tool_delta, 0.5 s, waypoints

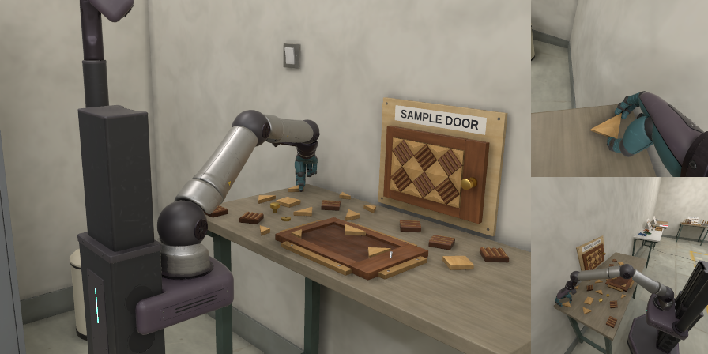R 121 558 1994, 0 100 0, 4 0 100, 45, tips 15 17 125, 24 77 126, 6 77 125, -10 40 66, -21 39 60. Base. Camera 1377, 0 26 97, 100 0 0

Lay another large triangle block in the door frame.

R500500500500500499479t501514498i499491499m500493499r500500496l500500497 B501500500
